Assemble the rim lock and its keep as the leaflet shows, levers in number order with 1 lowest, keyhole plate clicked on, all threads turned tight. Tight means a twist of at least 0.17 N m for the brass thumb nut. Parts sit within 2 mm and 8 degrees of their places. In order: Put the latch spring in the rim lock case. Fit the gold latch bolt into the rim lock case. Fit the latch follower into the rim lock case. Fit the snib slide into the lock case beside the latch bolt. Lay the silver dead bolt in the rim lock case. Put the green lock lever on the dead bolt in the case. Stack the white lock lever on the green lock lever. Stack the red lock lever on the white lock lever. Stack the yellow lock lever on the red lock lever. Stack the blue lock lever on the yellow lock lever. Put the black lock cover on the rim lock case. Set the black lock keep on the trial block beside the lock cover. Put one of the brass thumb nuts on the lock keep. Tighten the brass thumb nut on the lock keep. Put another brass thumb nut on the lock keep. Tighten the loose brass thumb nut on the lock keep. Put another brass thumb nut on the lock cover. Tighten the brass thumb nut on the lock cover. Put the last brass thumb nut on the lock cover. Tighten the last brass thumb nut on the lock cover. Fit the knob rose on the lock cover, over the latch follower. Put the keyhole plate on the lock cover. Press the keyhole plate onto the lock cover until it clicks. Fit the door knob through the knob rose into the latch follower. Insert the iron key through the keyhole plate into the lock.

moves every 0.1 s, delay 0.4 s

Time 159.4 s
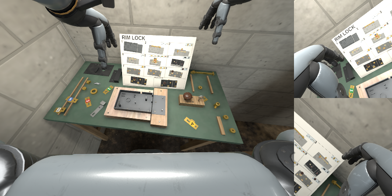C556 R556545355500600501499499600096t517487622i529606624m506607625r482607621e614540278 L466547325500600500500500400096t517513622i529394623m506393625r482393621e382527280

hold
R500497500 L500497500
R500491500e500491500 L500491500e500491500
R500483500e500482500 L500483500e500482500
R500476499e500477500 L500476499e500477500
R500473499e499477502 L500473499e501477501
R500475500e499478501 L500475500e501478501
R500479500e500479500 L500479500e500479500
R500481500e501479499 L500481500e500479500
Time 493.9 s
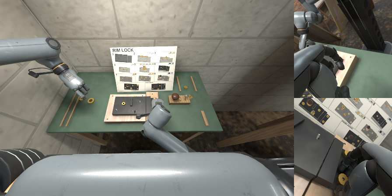C556 R508636315500600504512496599028t516524624i525568625m506569625r487541567e570620235 L408611329500600500418500557021t517479607i526428609m506457574r487460566e378523269

R484499517i500498500 L500500501
R473499504
R479500487t503508499i500501500 L498502500
R496500478t504509499
R517500482t502504499 L501499499
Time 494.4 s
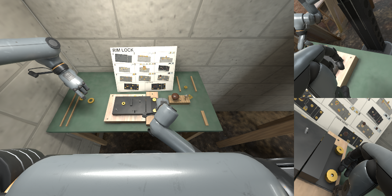C556 R514636318500600504512496599031t515520624i525567625m506568625r487541567e575618234 L408610330500600500418500557021t517479607i526428609m506457574r487460566e377523270

R526500495t501500500e522492489
R521501512t500498500m500495499
R505500521i499491498 L502499500
R484500517t499499500i500498500 L500500501
R474500504m500501500 L498501501
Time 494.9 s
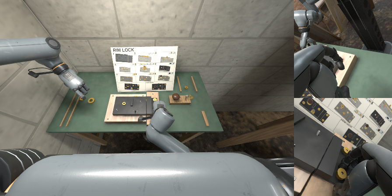C556 R512635312500600505512495599030t517527623i526576626m506570625r487541567e574619232 L408611329500600500418500557021t517479607i526428609m506457574r487460566e379523269

R480500487t502508499m500501500 L498501500
R496500478t504509499i500501500
R517500482t502504500e519493483
R522500493500497500500t501500500m500495499
R506501505499490499500t499499501i499492499
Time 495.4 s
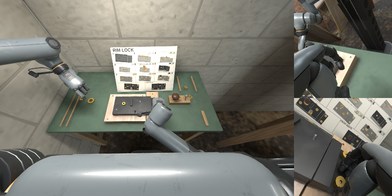C556 R509636317500600504512496599031t515521624i525568625m506568625r487541567e572620237 L408611330500600500418500557021t517479607i526428609m506457574r487460566e378523270

R491500511499484500500t499499500i499490498
R490499508500480500500i499491498
R495499503501481500500i499494499m500501500
R499499500500489500500i500500501
Ri500502501
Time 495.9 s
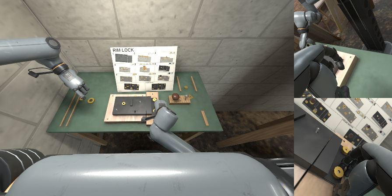C556 R511636314500600504502496600027t517526624i526572625m506568625r487541567e577617233 L408611330500600500418500557021t517479607i526428609m506457574r487460566e378523270

R501500500i500502500
hold
Rt500504500i500495500m500495500
Rt500505500i500496500
Ri500495500m500495500
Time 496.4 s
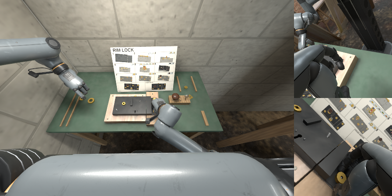C556 R510636316499600504481496598026t517526623i525567625m506568625r487541567e583615237 L408611330500600500418500557021t517479607i526428609m506457574r487460566e378523270

Rt500505500i500501500m500494500
Rt501500500m500494500
Rt501513496i499492497m500494497r500500499
Rt503529489i499483495m500488493r500500497
Rt504535485i499482494m500486492
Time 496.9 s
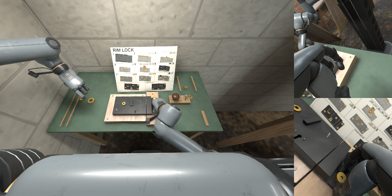C556 R510636316499600504481496598020t517528624i525565625m506563625r487541567e583615237 L408611330500600500418500557021t517479607i526428609m506457574r487460566e378523270

R500500500501503500500m500486493r500500497
R500499500501510500500t505530488m500488494r500500497
R500499500500517500500r500500497
R499499501500519500500t506531487i499482494m500487494r500500497
R500499501500519500500t508535483i498481493m500484492r500500497e478507501
R500499500500520500500t511539480i498480492m500482490
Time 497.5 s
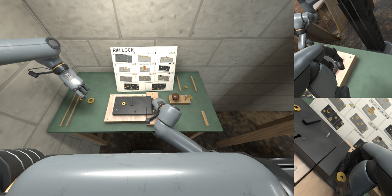C556 R510636316499600504483496598015t515531623i525564625m506560624r487541564e583616237 L408611330500600500418500557021t517479607i526428609m506457574r487460566e378523270

R501499500500520500500t513541479i498479492m500481490r500501497
R500499500500520500500t514540479i498479491
R500499501500517500500i498478491m500483491
R497498501500512500500t514539479i498477490m500488493r500501499
R496498502500508500500i498476490m500494497
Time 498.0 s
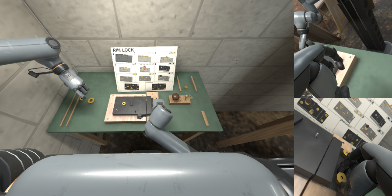C556 R510636316501600504517496598014t511532622i525563624m506561624r487541559e571620236 L408611330500600500418500557021t517479607i526428609m506457574r487460566e378523269

R496498502500507500500
R496498502500506501500t516537480i498475489
R497498502500506501500
R496498502500508500500
R495498503500513500500t516536480i498475489m500498499e483501507
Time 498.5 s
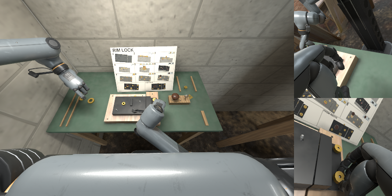C556 R510636315502600504543496590006t510535621i525564625m506551620r486542556e561622236 L408611330500600500418500557021t517479607i526428609m506457574r487460566e378523270

R495498504500514501500t516534481m500494496
R494498504501508501500t511537480i498474490m500490495
hold
R495498504
Rt513537480i498474489m500490494
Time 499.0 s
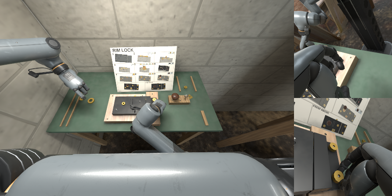C556 R511636315503600503558496581003t511537621i525563625m506549619r486543556e555622237 L408611330500600500418500557021t517479607i526428609m506457574r487460566e377523270

R498500500500500500500
hold
R497500501
hold
R499500500500500500500
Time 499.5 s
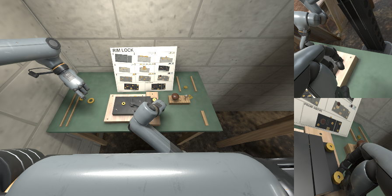C556 R511636315503600504565495576000t508538621i525562625m506549620r486543556e553622237 L408611330500600500418500557021t517479607i526428609m506457574r487460566e378523270

hold
Ri498475489m500488494
Rt513534480m500488494
Rt512529481i498478490
Rm500484491
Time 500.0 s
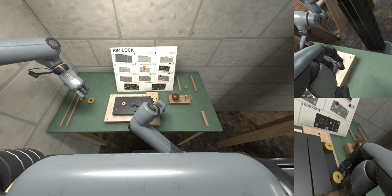C556 R512636315504600504566494575000t509540620i525561625m506550620r486543556e553622236 L408611330500600500418500557021t517479607i526428609m506457574r487460566e378523270

Rt509524483
Rt508522484m500485491
Rt507519486i499482492m500487493
Rt505504495i499493496m500497498r500499503 L497501499
Rt502482504i501508501m500511503r500497507
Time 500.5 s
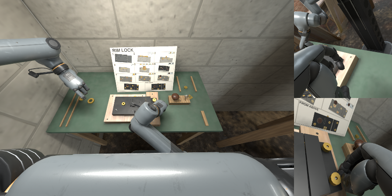C556 R512636315504600504566494575000t515550617i524555624m506554623r486543556e553622236 L408611329500600500418500557021t517479607i526428609m506457574r487460566e377523269

Rt501471506i501515502m500518504r500499506
Rt502470506i501516502r500499506
Rt503468507i501509501m500508501r500500505
Rt505470507i500502500m500502500
Rt504481504m500499499
R499501501499493500500t500501501 L501499501
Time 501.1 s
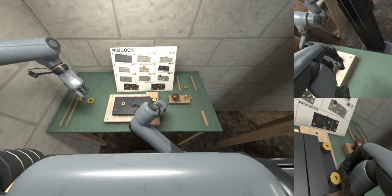C556 R512635315504600505566494575000t515547615i525562624m506564625r487540562e553622236 L408611329500600500418500557021t517479607i526428609m506457574r487460566e377523269

R498499502499480501500t499509500
R497499502500471501500t499511500m500499500 L502499500
R498500500500468500500
R499500500500467500500i500499500e542492500
R500500500500467500500
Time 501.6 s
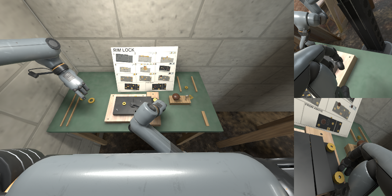C556 R511636315504600504563495578041t518513624i526570625m506571625r487540567e555622236 L408611329500600500418500557021t517479607i526428609m506457574r487460566e379523269

R500499500500473501500t500501500i500499499m500499499
R500499499500486501500
hold
hold
R500500500500500500500
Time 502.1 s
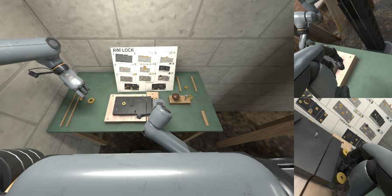C556 R510636316501600504508495600030t517523624i526569625m506570625r487540567e574619236 L408611330500600500418500557021t517479607i526428609m506457574r487460566e378523270

Rt499504500i500497500m500496500
Rt499505500i500496500
Rt500505500m500496500
R500500500t500504500i500496500m500495500
Rt500499500i500501500
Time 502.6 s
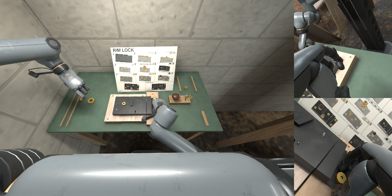C556 R510636315500600505495495600028t517524624i526569624m506569624r487540567e579617236 L408611330500600500418500557021t517479607i526428609m506457574r487460566e378523270

Rt500499500m500495500
Rt501513496i499494498m500495498r500500499
Rt503528490i499486496m500489494r500500497
R500500500500502500500t503528490i499486496m500489494
R500500500500507500500t504530488i499485495m500487493r500500497
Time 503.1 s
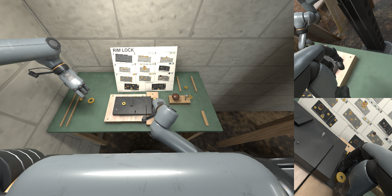C556 R510636316500600505495495600020t516528624i525566625m506562625r487540567e579617236 L408611330500600500418500557021t517479607i526428609m506457574r487460566e378523270

R500500500500512500500r500500497
R499500501500514500500t507533485i499483494m500486493r500500497
R499499501500514500500t509536483i498481493m500484492r500500497
R500499501500514500500t510540479i498479492m500482490r500500497
R500499501500514500500
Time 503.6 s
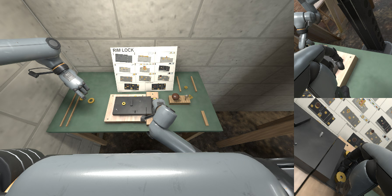C556 R510636315500600504502496600015t514531623i525564624m506560624r487540563e577618236 L408611330500600500418500557021t517479607i526428609m506457574r487460566e378523270

R500500501500514500500r500501498e485503503
R500500501500514500500t512539480m500482491r500501498 L500500500
R500499501500514500500
R500499501500514500500
R499499502500514500500t513539479i498478491m500485492r500501499
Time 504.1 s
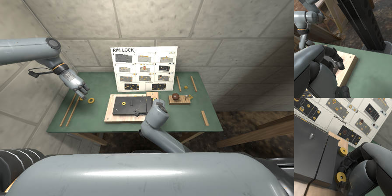C556 R510636315501600504528496596014t512532622i525564624m506560623r487540559e568621235 L408611330500600500418500557021t517479607i526428609m506457574r487460566e378523270

R498499502500512500500m500489494
R498499502501509500500
R498499502501506500500
R498499502500505500500
R498499503500505500500t515538480i498477491r500501500
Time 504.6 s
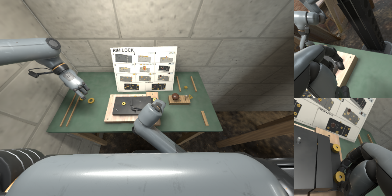C556 R510636315502600503552496585010t512533622i525564624m506556622r487542557e559622236 L408611330500600500418500557021t517479607i526428609m506457574r487460566e378523270

R497499503500504500500
R497499503500504500500t515538480i498476490m500492496
R497499504500504500500m500495498 L498501501
R497499505500504500500t515537480i498474489m500501502
hold
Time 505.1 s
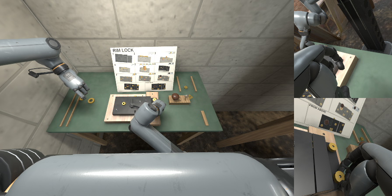C556 R510636315503600503561496579008t512534622i525564624m506554621r486543556e554622236 L408611330500600500418500557021t517479607i526428609m506457574r487460566e378523270

Rt515537479m500503502
hold
hold
R499501502500500500500
Rt516537479i498473488m500504503
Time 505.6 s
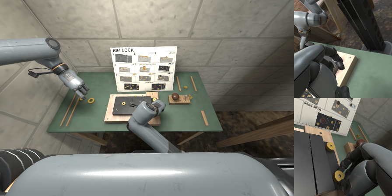C556 R510636315504600503566496575005t513535622i525565625m506548619r486543557e551622237 L408611330500600500418500557021t517479607i526428609m506457574r487460566e378523270

hold
Rm500501501
Rt512527488i498480493
Rt503508498i499494499
Rt500499500i500501500
Rt500499500i500501500m500501500
R499500502t501499500i500502500m500503500
Rt501499500i500502500m500504500
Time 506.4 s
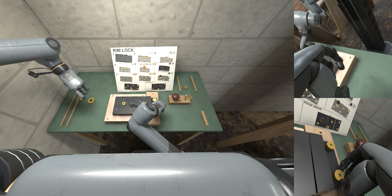C556 R510636315504600503566495575006t514536622i525566625m506551621r486543557e552622237 L408611330500600500418500557021t517479607i526428609m506457574r487460566e378523270

Rt502494500i501506500m500512502r500499502
Rt504492501i500504500m500517503r500498506
Rt505492501i500501500m500518504r500497507
Rt503497501i500497500m500509502r500499506
R500500500500498500500i500496500m500501501r500500504
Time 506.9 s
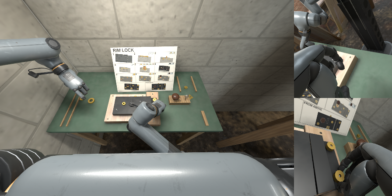C556 R510636315504600503566496575012t512532622i526569625m506553620r486543557e552622236 L408611330500600500418500557021t517479607i526428609m506457574r487460566e378523270

R499500501501492501500t501499501m500497500r500500503
R498500503501487501500t501499501
R499500502500485500500m500499500
R500500501500484500500
R500500500500484500500
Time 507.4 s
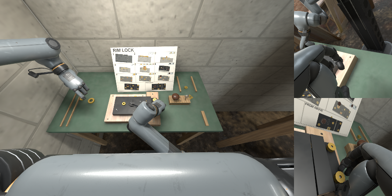C556 R510636315503600503564496577027t516526623i526569625m506570624r487541565e552622236 L408611329500600500418500557021t517479607i526428609m506457574r487460566e378523269

R500500499500485500500
R500501499500485500500
R501501500500484500500e522496501
R501500500500485500500t499501500
R503499501501486500500
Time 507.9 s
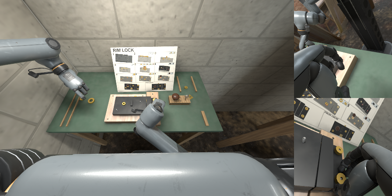C556 R510635316502600504539496592027t518525624i525568625m506568624r487540567e561622235 L408611329500600500418500557021t517479607i526428609m506457574r487460566e378523269

R513500506
R517500510500498501500
R498500509
R480500504t500505499
R480500490t502508498
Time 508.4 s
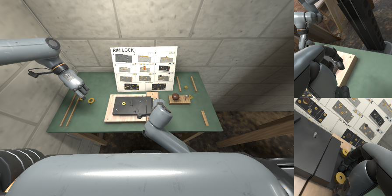C556 R511636316501600505513495599027t517525624i525568625m506568624r487540567e572620235 L408611329500600500418500557021t517479607i526428609m506457574r487460566e378523269

R492500479t504509498e503499490
R511500481t502505499e517494485
R525500492t500500501
R523501509i499494499m500494499
R509500520i499491498m500498500
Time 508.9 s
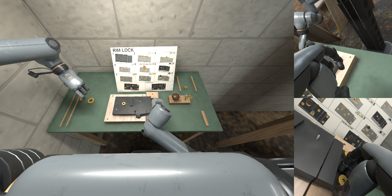C556 R508636315500600505513495599027t516525623i525568625m506568624r487540567e571620236 L408611329500600500418500557021t517479607i526428609m506457574r487460566e378523269

R488499519t500499500i500497499 L501500501
R474500508 L499501501
R477500491t502507499i500501501m500501500
R492500478t504509499 L499500500
R513500480500500500500i500501500
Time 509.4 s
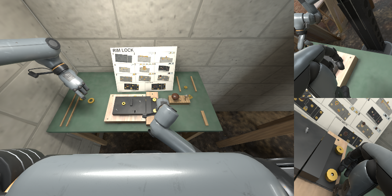C556 R514636318500600505513496599029t515522625i525567624m506568625r487540567e576618234 L408611330500600500418500557021t517479607i526428609m506457574r487460566e377523270

R526500492t500501500m500497499e523492487
R523501509t500499500i499494499m500494499
R508500521i499491498
R487499519t500499500i500497499m500499500
R474500507
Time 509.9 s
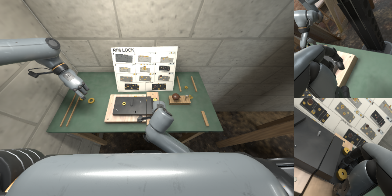C556 R511636312500600505512495599031t517527624i526576626m506571625r487540567e574619232 L408611329500600500418500557021t517479607i526428609m506457574r487460566e379523269

R478500490t502507499i500501501
R492500479t503509499
R513500481m500501500e517494483
R523500490500498500500t500501500m500497499
R510501503500492500500t500499500m500494498
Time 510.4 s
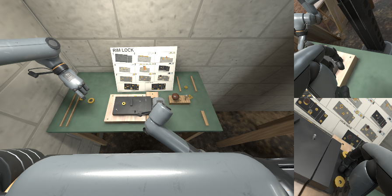C556 R510636318501600504512496599033t514518624i525567624m506568625r487540567e572620238 L408611329500600500418500557021t517479607i526428609m506457574r487460566e378523269

R492501511500485500500i499490498m500498499
R490500509500480500500i499491498 L500500500
R496499503500480500500i499494498
R499499500500488500500i500501500
R501499500500496500500
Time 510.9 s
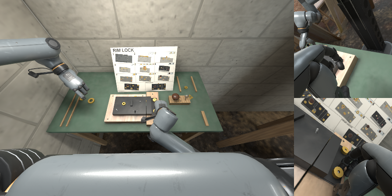C556 R511636314500600505504495600027t517526623i526572626m506568624r487540567e578617233 L408611329500600500418500557021t517479607i526428609m506457574r487460566e378523269

hold
R500500500
R502500501500504500500
R512500506500519500500
R516500510500530500500e476510497
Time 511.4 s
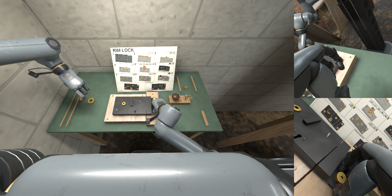C556 R510636316499600505481495598025t517526623i525567624m506567624r487540567e584615237 L408611330500600500418500557021t517479607i526428609m506457574r487460566e378523269

R498501508500521500500
R479501502500508500500
R479501488
R488501478t509503501
R510501482
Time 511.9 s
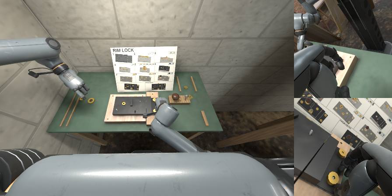C556 R514636319500600505510495599026t517525623i525568624m506567624r487540567e578618236 L408611330500600500418500557021t517479607i526428609m506457574r487460566e378523270

R524500492t501501500
R523501508e515495501
R510500520t499500500i499491499m500499500
R489499519i500497500
R474500507
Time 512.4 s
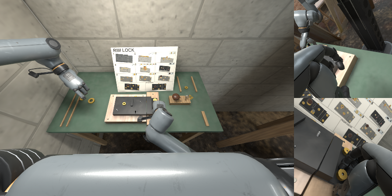C556 R512636312500600505513495599031t518526624i526575625m506570625r487540567e575619233 L408612329500600500418500557021t517479607i526428609m506457574r487460566e379523269

R477500490t502507499i500501500
R491500478t504509499
R513500481
R526500492t500501500
R523501509t500499500m500494499e515495501
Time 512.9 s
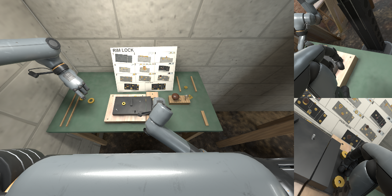C556 R509636318500600504513496599031t514520624i525567625m506568624r487540567e573619238 L408611329500600500418500557021t517479607i526428609m506457574r487460566e378523269

R509500520i499491499m500499500
R487500519t500499500i500497500
R474500508i500499500
R478499490t502507499i500501500
R492500478t504510499
